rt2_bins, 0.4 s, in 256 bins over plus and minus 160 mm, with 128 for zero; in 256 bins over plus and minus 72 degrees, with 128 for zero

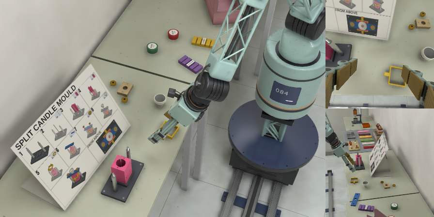R 676 -394 112, -3 -51 -86, -100 9 -2, 120. Base. Camera 1635 -8 1419, -61 -24 -76, -37 93 0

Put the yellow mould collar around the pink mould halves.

0 82 138 102 128 128 124 82 128 128 128
